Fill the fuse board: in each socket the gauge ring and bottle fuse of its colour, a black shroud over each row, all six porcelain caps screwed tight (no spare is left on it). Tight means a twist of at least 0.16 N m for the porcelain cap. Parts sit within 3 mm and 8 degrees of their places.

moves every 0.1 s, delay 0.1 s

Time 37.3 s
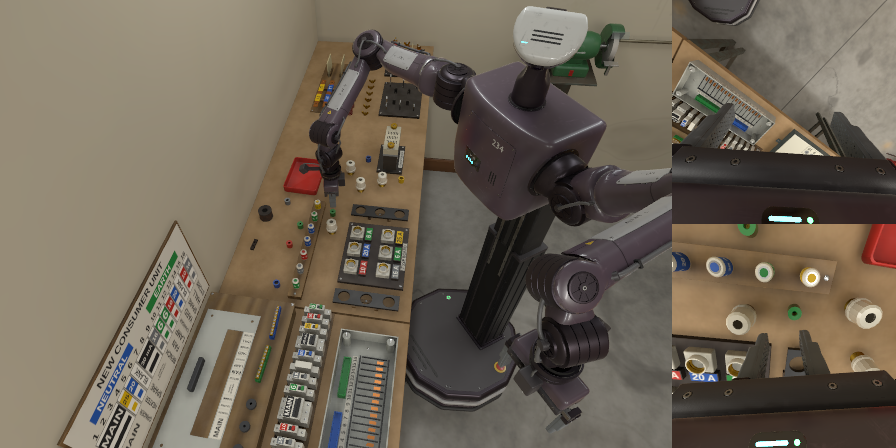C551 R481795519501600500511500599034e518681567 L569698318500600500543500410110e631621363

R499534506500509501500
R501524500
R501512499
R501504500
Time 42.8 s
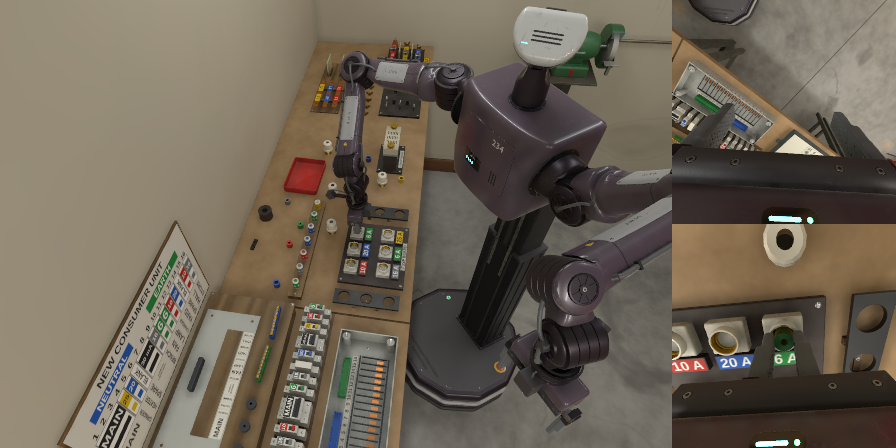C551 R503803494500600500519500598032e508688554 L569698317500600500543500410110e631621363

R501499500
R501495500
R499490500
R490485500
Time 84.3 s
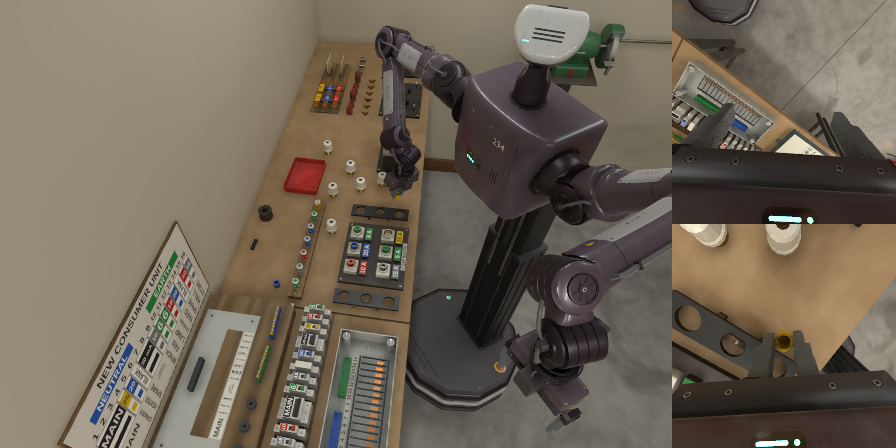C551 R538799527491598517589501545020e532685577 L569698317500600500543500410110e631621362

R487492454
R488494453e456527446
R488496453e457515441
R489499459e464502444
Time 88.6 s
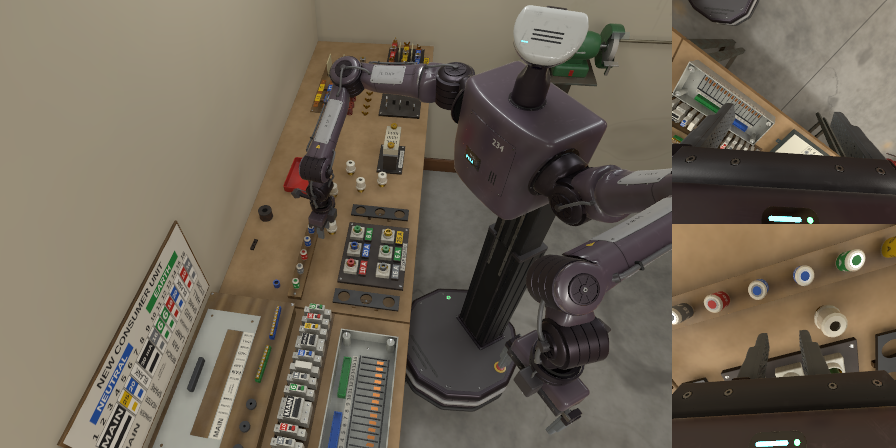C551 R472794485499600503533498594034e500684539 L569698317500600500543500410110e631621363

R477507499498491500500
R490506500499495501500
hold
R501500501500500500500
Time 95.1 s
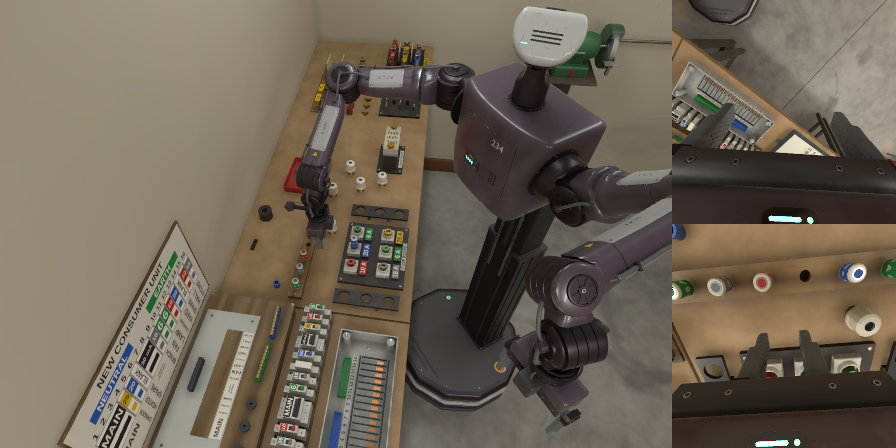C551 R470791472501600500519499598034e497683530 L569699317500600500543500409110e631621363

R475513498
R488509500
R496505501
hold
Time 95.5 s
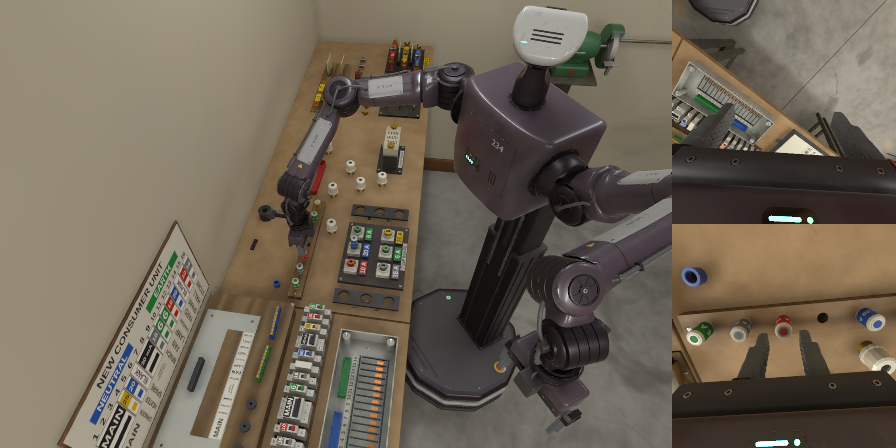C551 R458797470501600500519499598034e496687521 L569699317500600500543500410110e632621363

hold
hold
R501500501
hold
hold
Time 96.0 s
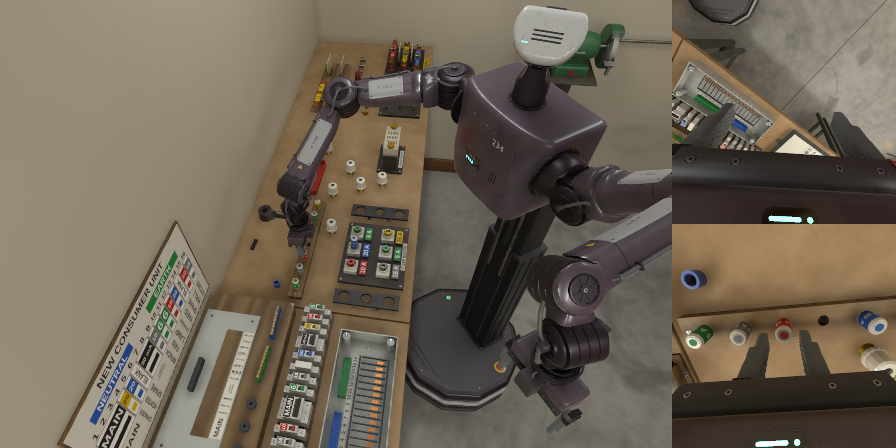C551 R457797470500600500519500598034e496687520 L569698317500600500543500410110e632621363

hold
R502500502
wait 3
R500502501
R500506501
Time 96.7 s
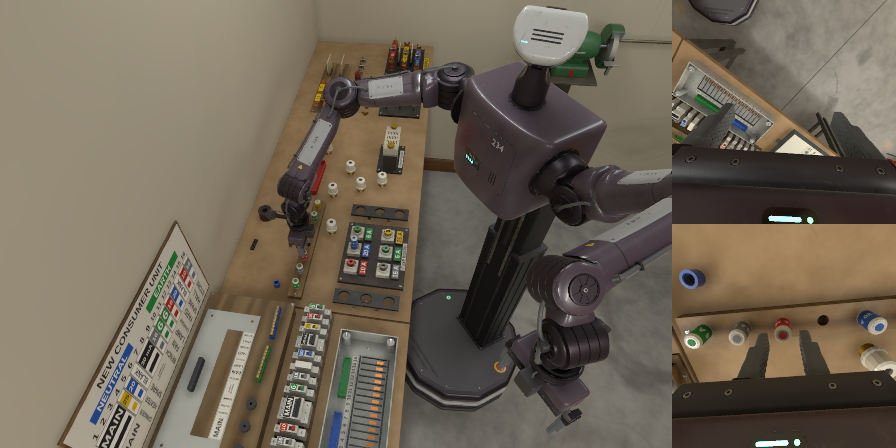C551 R458798471500600500519500598034e496688520 L569698317500600500543500410110e631621363

R501512501
R501515501500500501478
R501513501
R500507501
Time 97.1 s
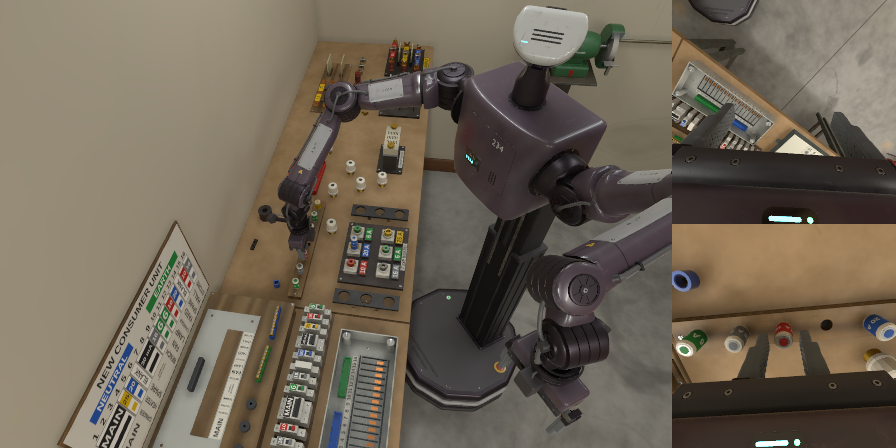C551 R458803470500600500519500598034e496690519 L569698317500600500543500410110e631621363

R501502501
hold
hold
R501500501499500500490
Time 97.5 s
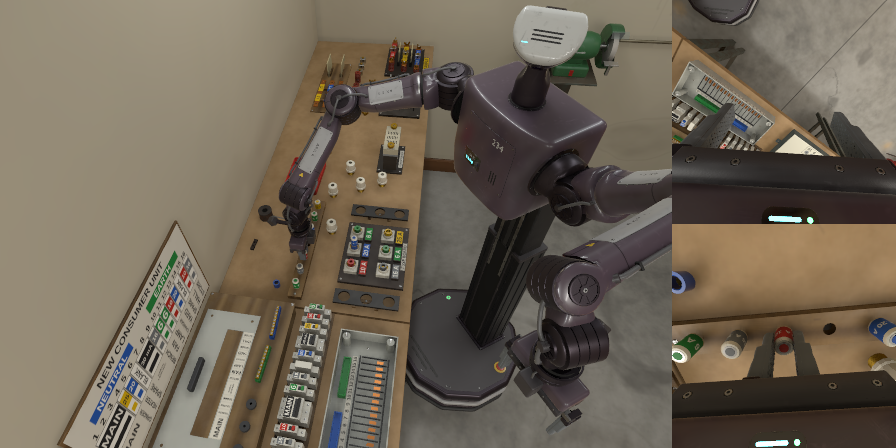C551 R457805470500600500519500598020e496692518 L569698317500600500543500410110e632621363

R501500501499500500490
R501499501
R501496501
R501491501
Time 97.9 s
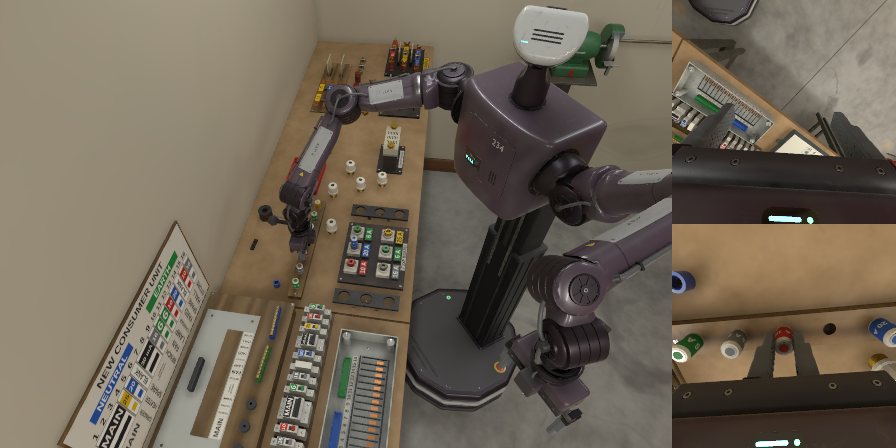C551 R458805470500600500519500598020e496692518 L569698317500600500543500410110e631621363

R506483500
R512477498
R524477494
R536482491
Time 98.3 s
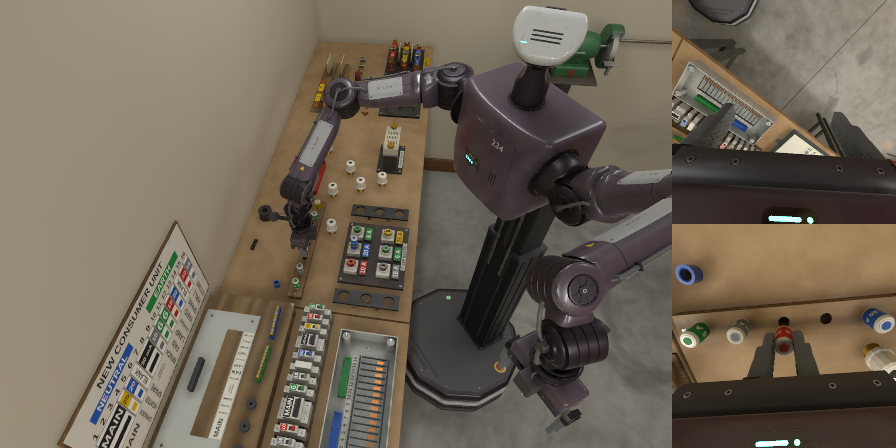C551 R460798470499600499519501598020e496688522 L569698317500600500543500410110e632621363

R542486489
R544488488e500495503
R544491487e499495498
R544493488
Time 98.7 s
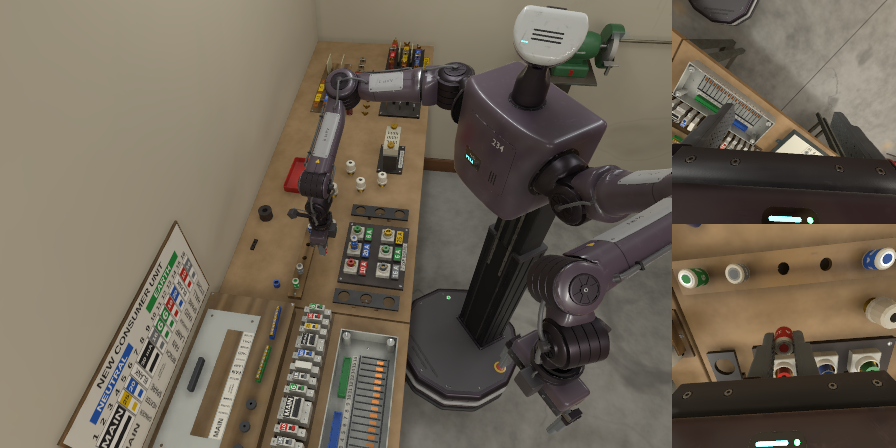C551 R477791465499600499519501598020e496685527 L569698317500600500543500410110e631621363

R540497489
R533501491500500499500
R521504495
R509505499
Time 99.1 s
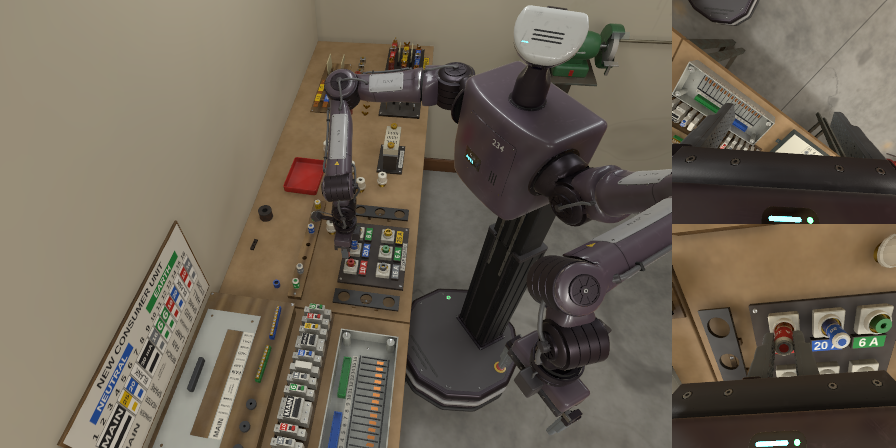C551 R494790460500600500519500598020e496685525 L569698317500600500543500410110e631621363

hold
R500501502
hold
hold
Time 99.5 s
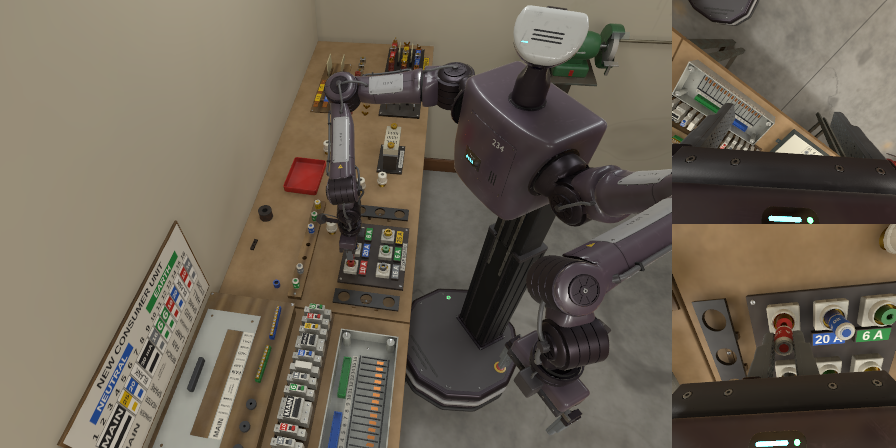C551 R496792460500600500519500598020e496686525 L569698317500600500543500410110e631621363

R501502501
R500505501
R500508502
R500510502
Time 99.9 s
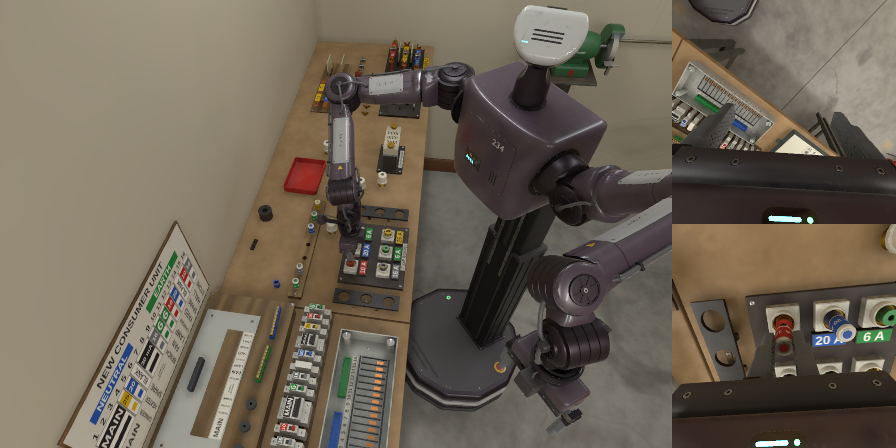C551 R496793460500600500519500598020e496687524 L569698317500600500543500410110e631621363

R500509501
R501505501
R501502502
hold
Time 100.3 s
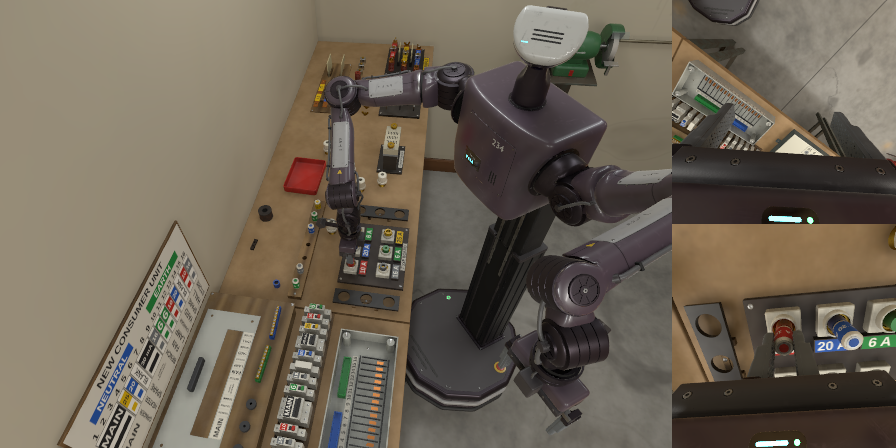C551 R496797460500600500519500598020e496689523 L569698317500600500543500410110e631621363

hold
hold
R500500501500500500514
hold
hold
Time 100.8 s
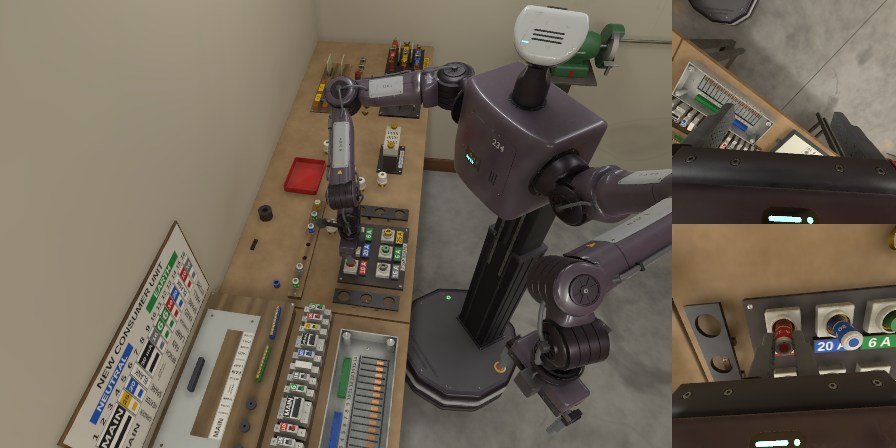C551 R496797460500600500519500598020e496689523 L569698317500600500543500410110e631621363

hold
hold
hold
hold
R501495502
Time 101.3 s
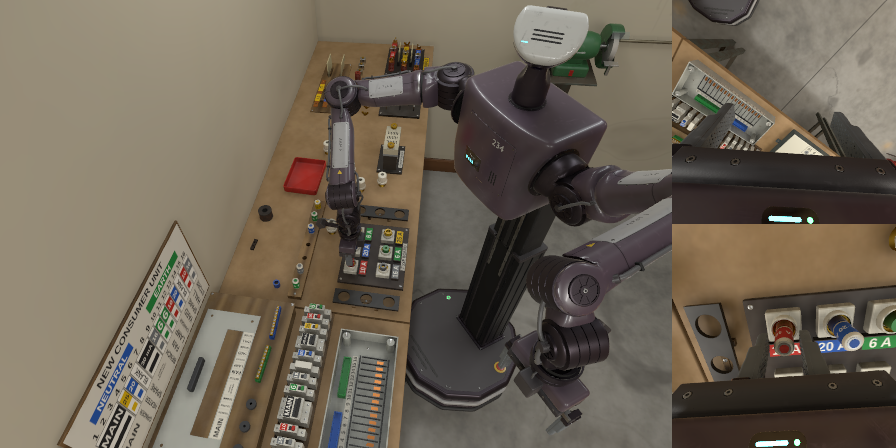C551 R496797460500600500519500598034e496689523 L569698317500600500543500410110e631621363

R501489502
R498481506
R495477512
R487483526
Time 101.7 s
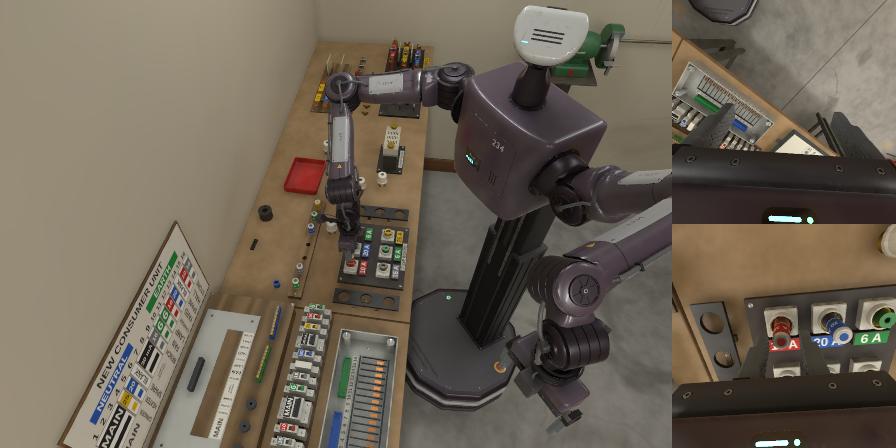C551 R495791461500600500519500598034e496687526 L569699317500600500543500410110e631621363

R479494541
R475501548e511492534
R473503549e512493531
R474505548e512497526
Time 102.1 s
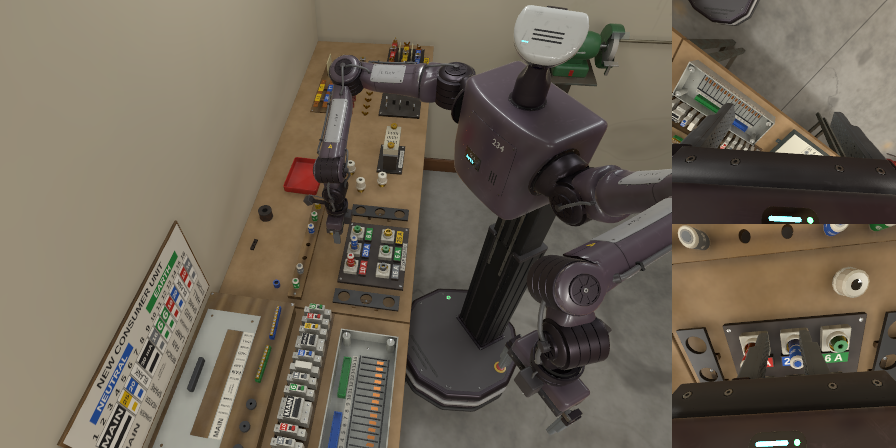C551 R485789478500600500519500598034e500682539 L569698317500600500543500410110e631621363

R476506547e512499523
R475507547e510498518
R474509548
R476511544
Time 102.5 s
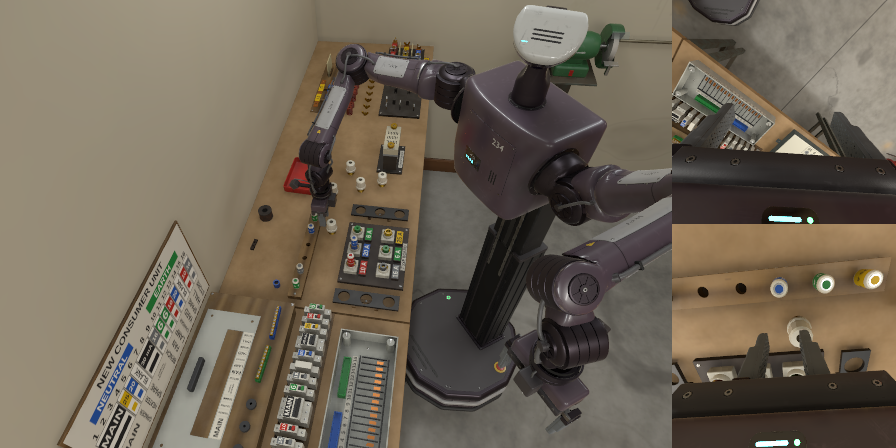C551 R473792499500600500519500598034e505681551 L569698317500600500543500410110e631621362

R482513537
R489511523
R495507510
R499503502
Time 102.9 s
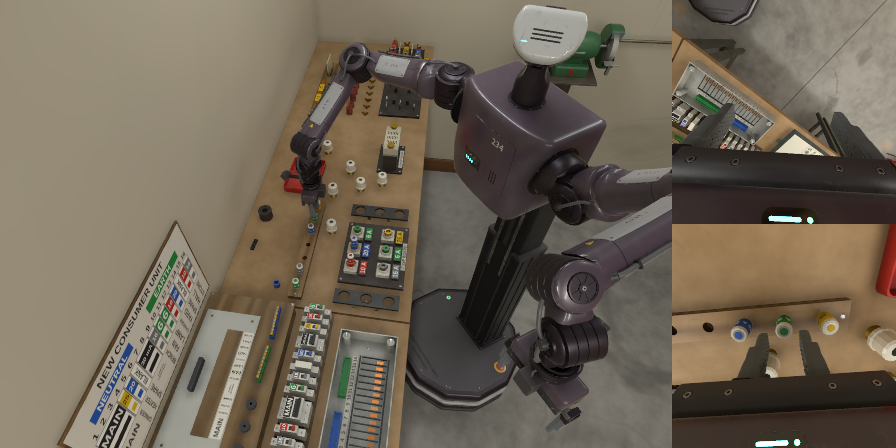C551 R465797512500600500519500598034e508683554 L569698318500600500543500410110e631621363

hold
hold
hold
hold
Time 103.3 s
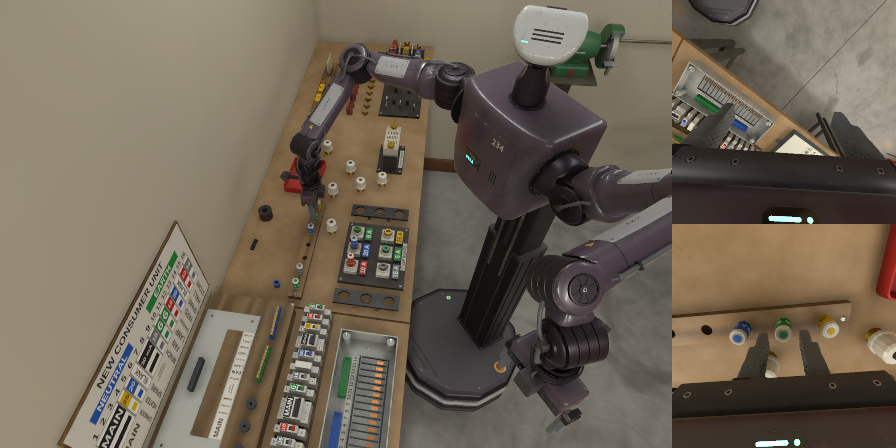C551 R465797512500600500519500598034e507683554 L569698317500600500543500410110e631621363

hold
hold
R501499500
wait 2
R501502500
R500506499
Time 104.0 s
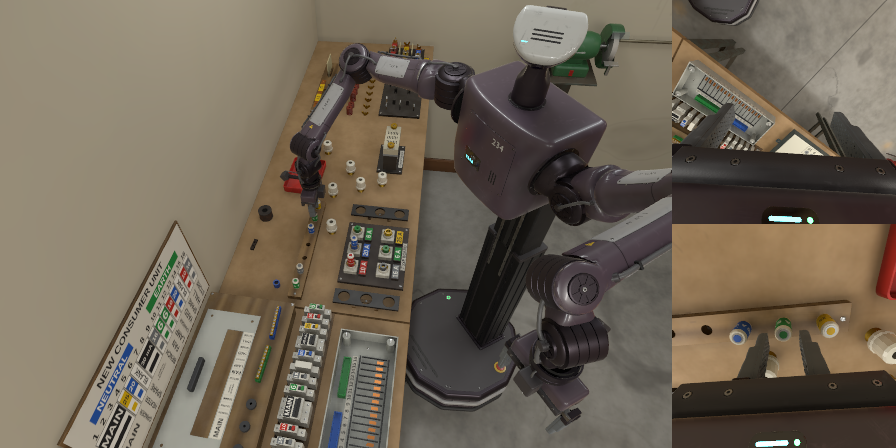C551 R465798512500600500519500598034e507683554 L569698317500600500543500410110e631621363

R500512500
R501516500500500500478
R501513500
R501508501
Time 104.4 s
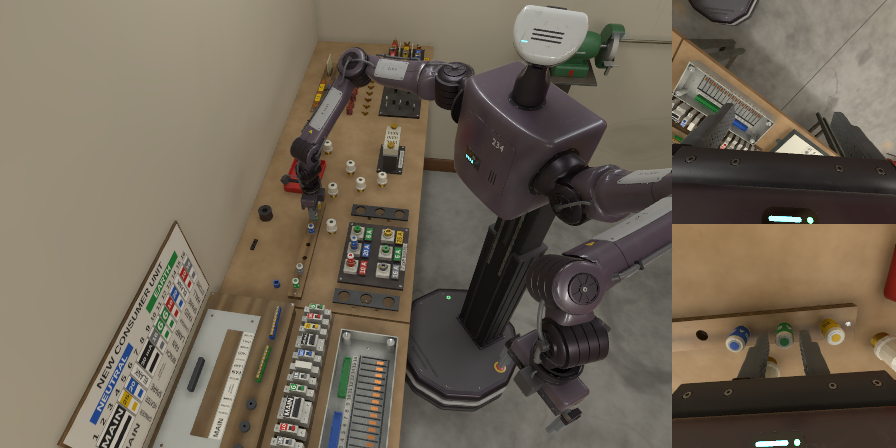C551 R465802511500600500519500598034e506685552 L569698317500600500543500410110e631621363

hold
hold
R501500501500500500490
R501500501500500500490
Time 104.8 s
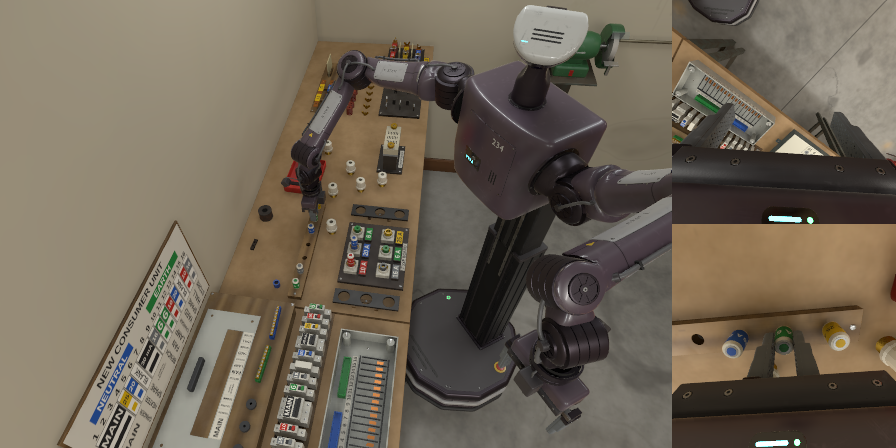C551 R465804511500600500519500598020e506686551 L569698317500600500543500410110e631621363

R501498501500500500490
R501494501
R502485500
R504473498
R513467494
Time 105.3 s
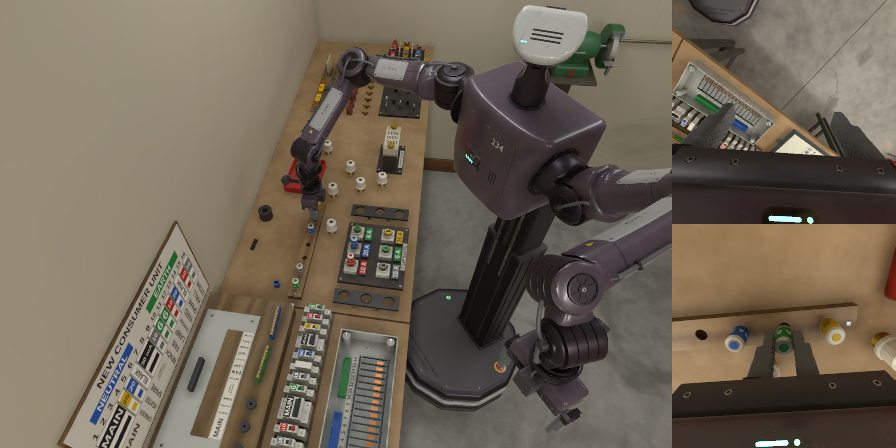C551 R466800511500600500519500598020e507685553 L569698317500600500543500410110e631621363

R526469488
R537477483e507491510
R544486479e504495505
R547494477e501499502
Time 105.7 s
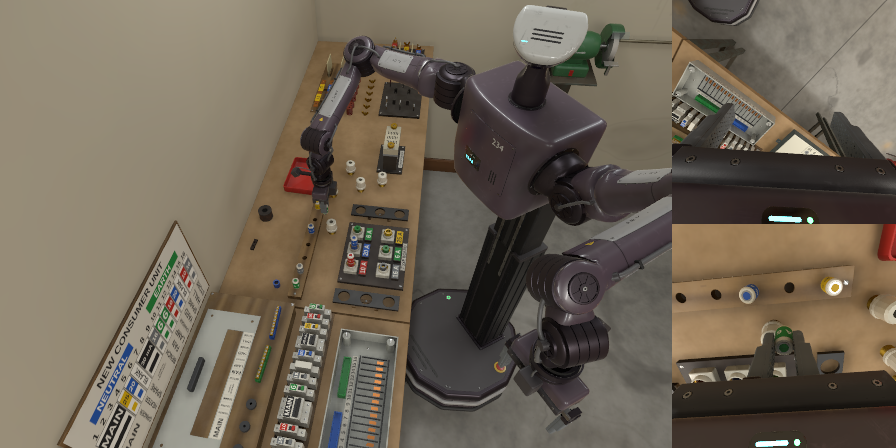C551 R478788506500600500519500598020e511680559 L569698318500600500543500410110e631621363

R548499477
R543503479
R537506483
R526508488
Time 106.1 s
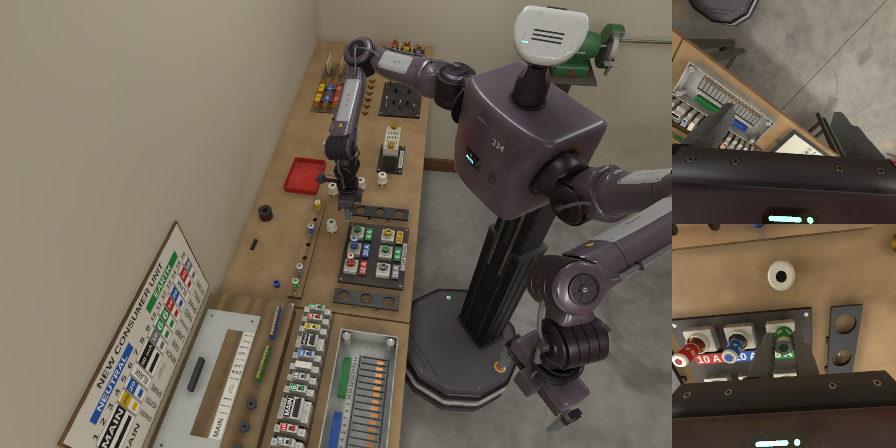C551 R497789496500600500519500598020e511681559 L569698317500600500543500410110e631621363

R514508494
R505506499
hold
hold
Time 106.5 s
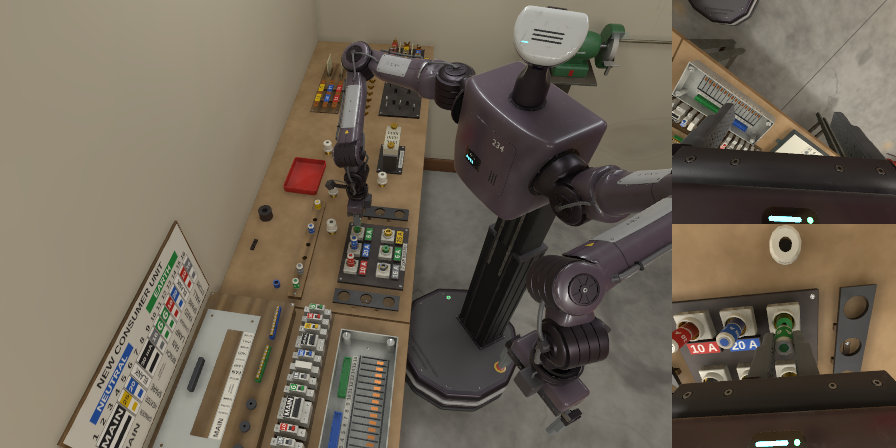C551 R503792494500600500519500598020e509683557 L569698317500600500543500410110e631621363

hold
R500501501
R500504501
R500508501
R501511501
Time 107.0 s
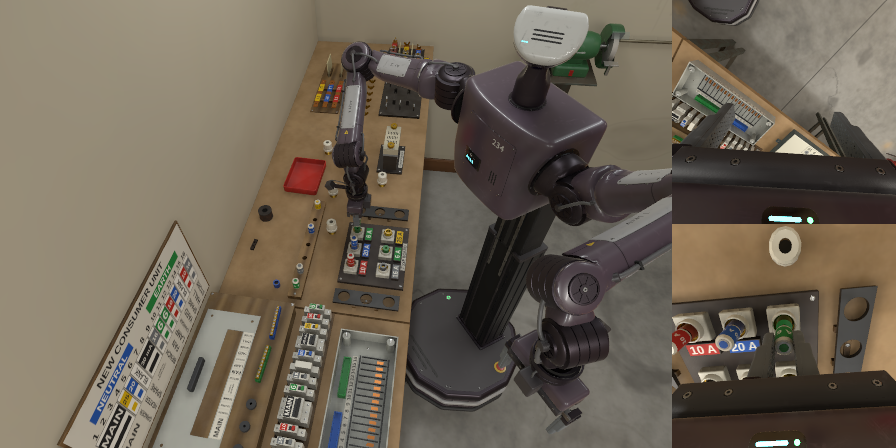C551 R503793494500600500519500598020e509683557 L569698317500600500543500410110e631621363

R501509501
R500505500
R501502501
hold
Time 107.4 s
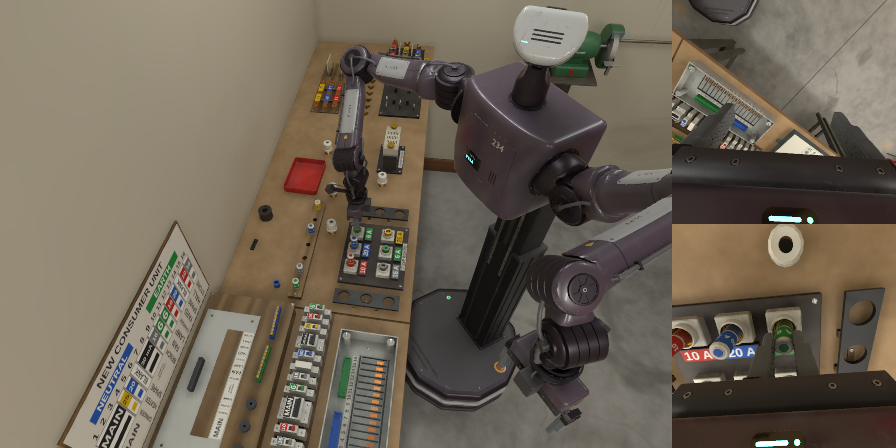C551 R502796494500600500519500598020e508685555 L569698317500600500543500410110e631621363

hold
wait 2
R501500501500500500514
hold
hold
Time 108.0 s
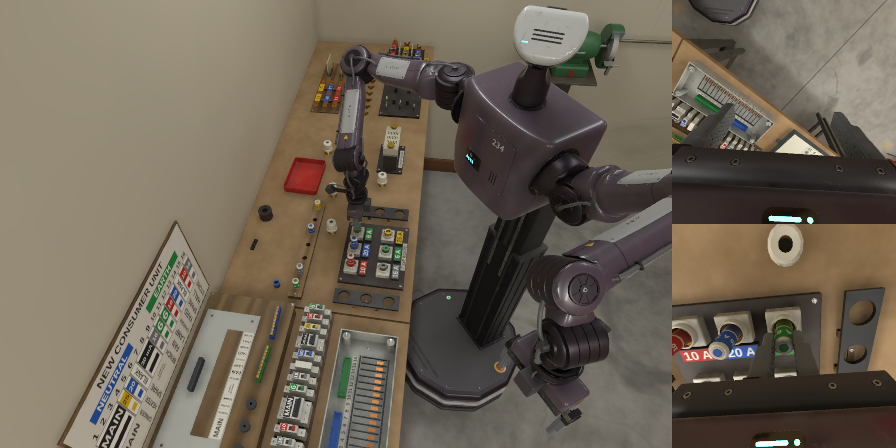C551 R502796494500600500519500598020e508685555 L569698317500600500543500410110e631621363

hold
hold
R500495500
R500489501
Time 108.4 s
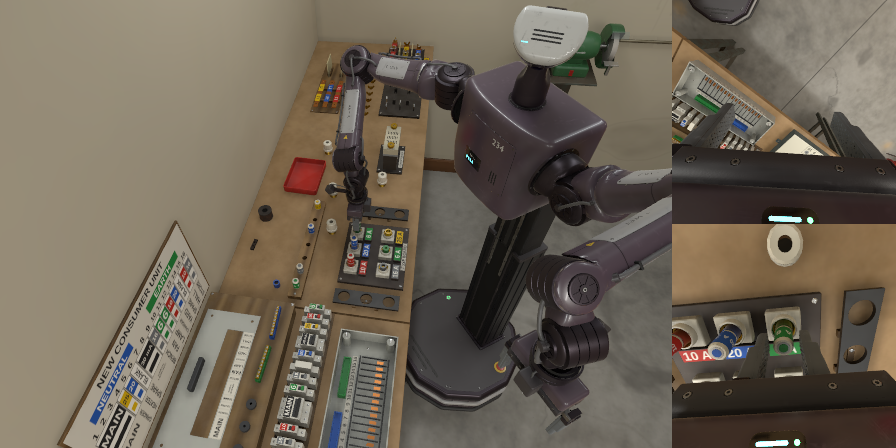C551 R502796494500600500519500598034e509684556 L569698317500600500543500410110e631621363

R498482503
R494477507
R482484519e509488513
R470495531
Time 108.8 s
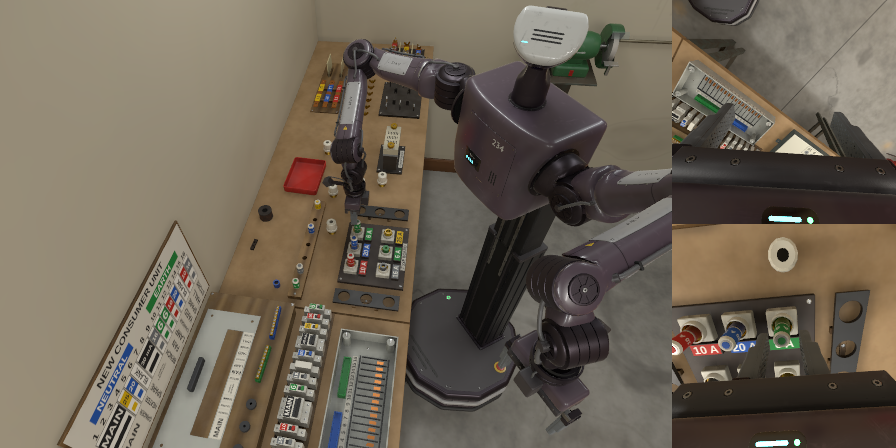C551 R500788496500600500519500598034e511682559 L569698317500600500543500410110e631621363

R462502537
R461506539
R461508539
R462510538
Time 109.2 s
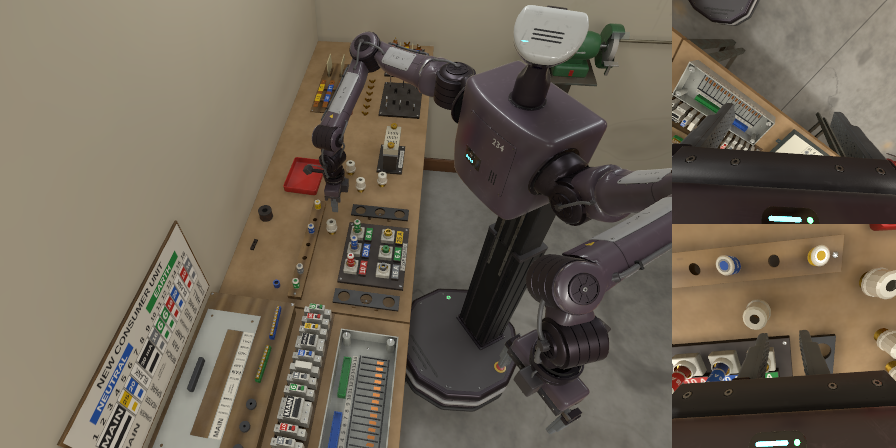C551 R483790512501600500519500598034e516680565 L569698318500600500543500410110e631621362

R466512533
R474514527
R485512516
R494508507
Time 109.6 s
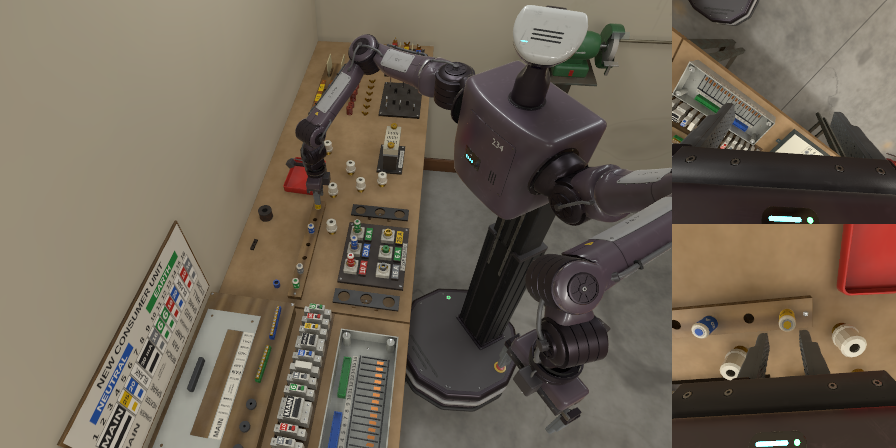C551 R469796525501600500519500598034e515681564 L569698318500600500543500410110e631621363

R499503502
hold
hold
hold
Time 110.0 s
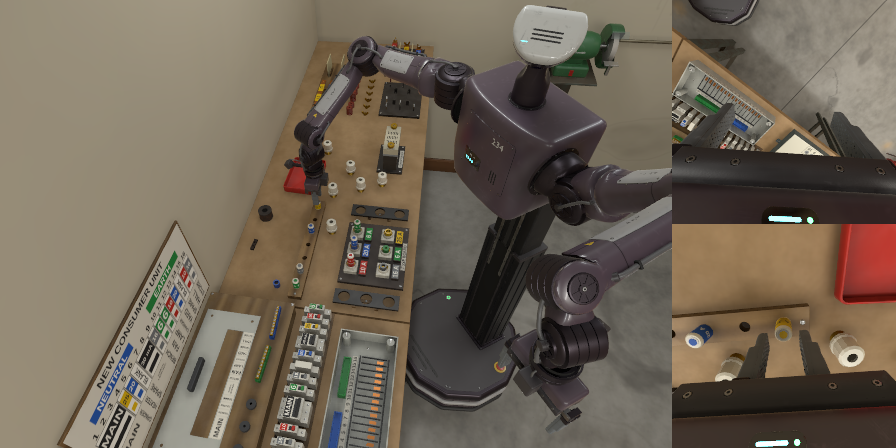C551 R468797525500600500519500598034e514682563 L569698317500600500543500410110e631621363

R501503500
R500507500
R501513500
R501516500500500500478e493504491
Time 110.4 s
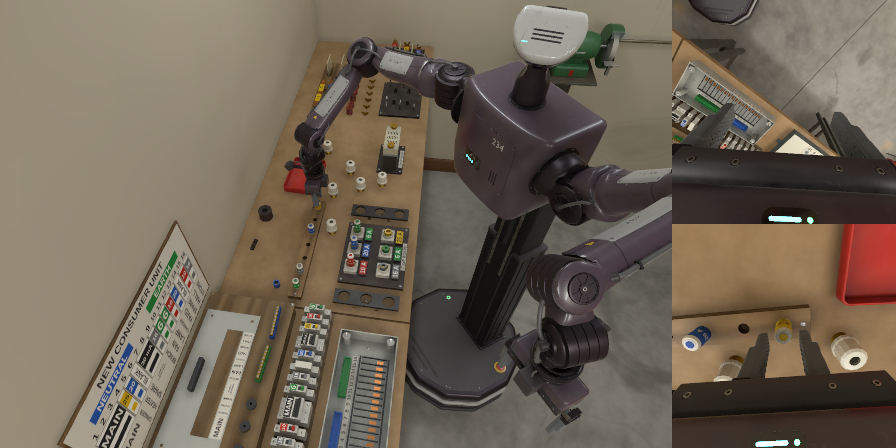C551 R468800525500600500519500598034e514683562 L569698318500600500543500410110e631621363

R501513500e494503492
R500507500e495503494
Re498501497
hold
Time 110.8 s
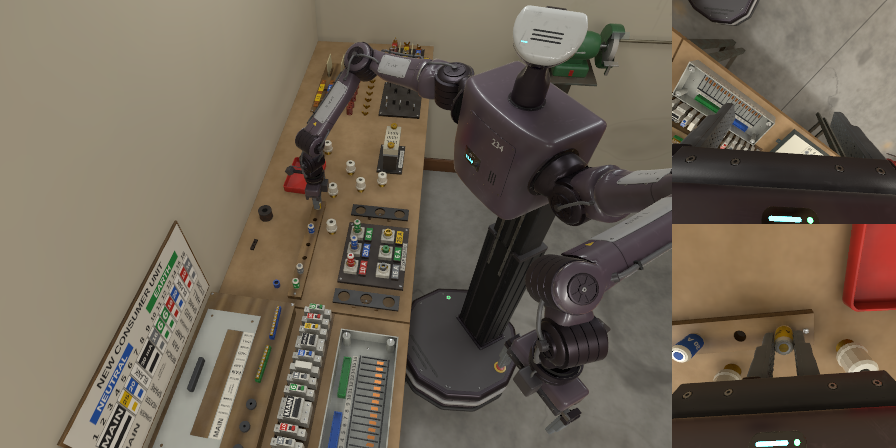C551 R468805525500600500519500598020e511684559 L569698317500600500543500410110e631621363

hold
R501500500500500500490
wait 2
R501496500
R502491500
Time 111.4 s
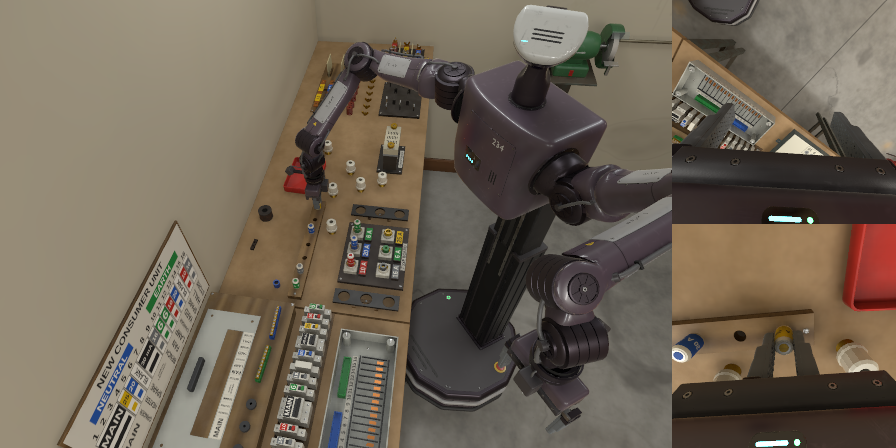C551 R468805525500600500519500598020e511684559 L569698317500600500543500409110e631621362

R505481498
R511474495
R524474486500500500500
R536479478
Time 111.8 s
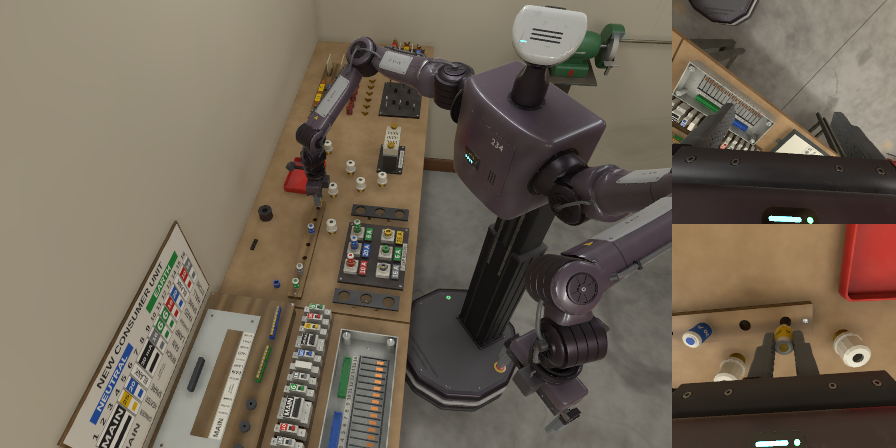C551 R470798524500600500519500598020e514682563 L569698318500600500543500410110e631621363

R544486473
R547490471
R547493471e499500499
R547495471e494499495
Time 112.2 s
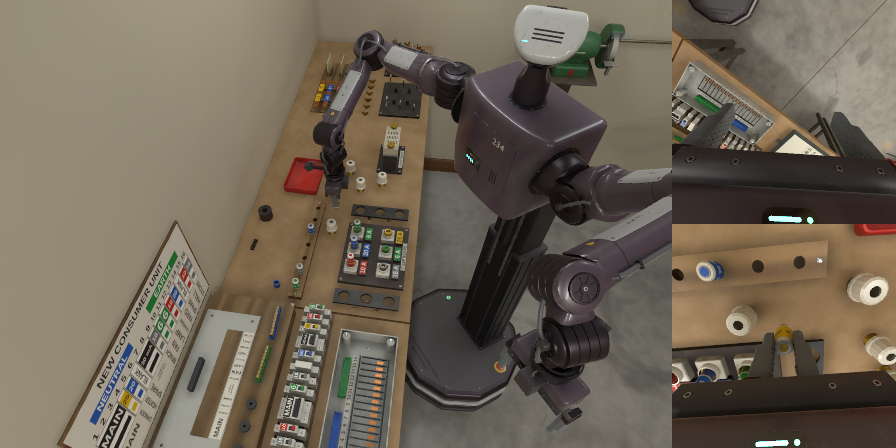C551 R488791513500600500519500598020e519681568 L569698318500600500543500410110e631621362

R547496471
R548497471
R548498471
R546499472
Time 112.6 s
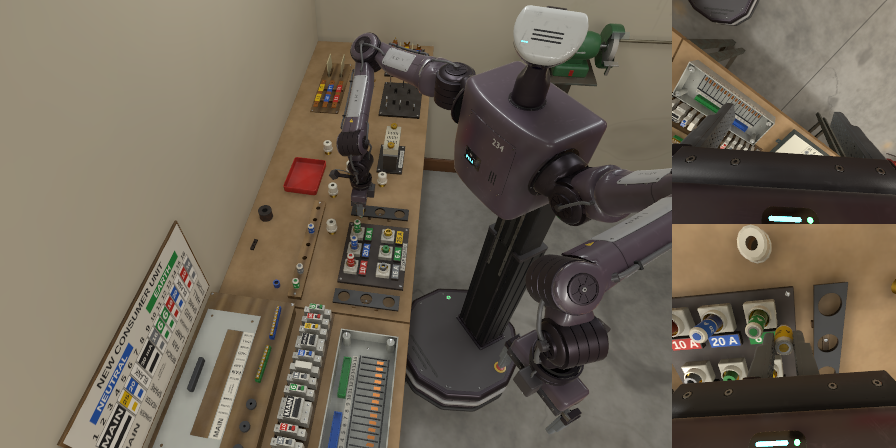C551 R509789501500600500519500598020e516681564 L569698317500600500543500410110e631621363

R540502475
R533505480e480509472
R520507489
R509506496
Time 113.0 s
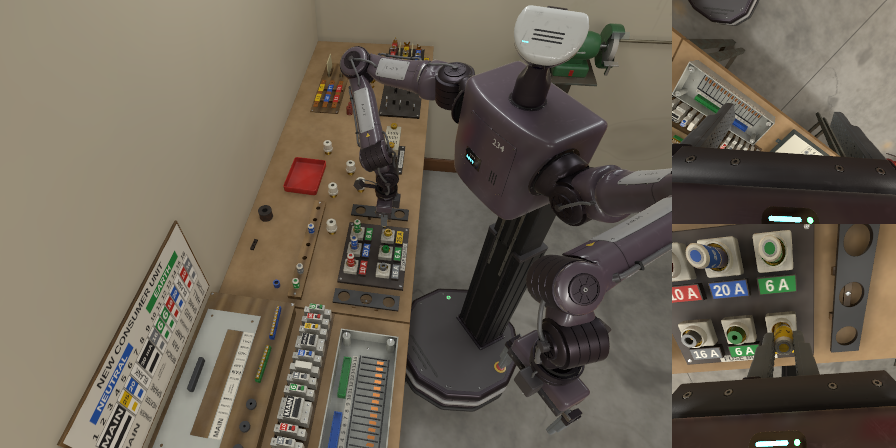C551 R527790490500600500519500598020e507685553 L569698317500600500543500410110e631621363

hold
hold
hold
R500500501
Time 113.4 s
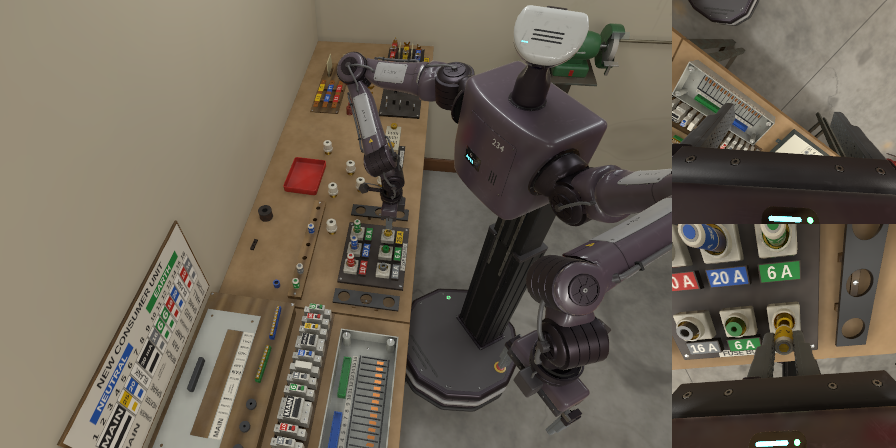C551 R529792489500600500519500598020e506687551 L569698317500600500543500409110e631621363

hold
R500502501
R499505501
R500509502
